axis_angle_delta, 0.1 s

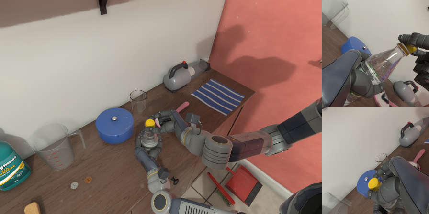R 483 55 212, 74 52 -42, 58 -82 0, 17, tips 14 24 124, 15 67 126, 7 45 62, -10 43 56, -22 41 51. L 492 29 109, 46 -89 0, -89 -46 -1, 35, tips 18 -24 123, 21 -84 126, 4 -64 127, -12 -72 121, -27 -90 109. Camera 192 341 696, 47 -53 -70, -70 -71 7

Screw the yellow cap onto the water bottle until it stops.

right position: 0.0 0.0 0.0; gripper: 2.7; thumb: 0.0 -0.8 0.0; index: 0.0 0.9 0.0; middle: 0.0 -0.1 0.3; ring: 0.0 -0.1 0.2; little: 0.1 0.0 0.0
left position: 0.0 0.1 -0.2; rotation: -0.41 0.88 0.26 1.0; gripper: 2.0; thumb: 0.0 -1.6 -0.4; index: 0.0 0.0 0.0; middle: 0.0 1.1 -0.4; ring: 0.0 0.2 0.0; little: 0.0 0.3 0.1
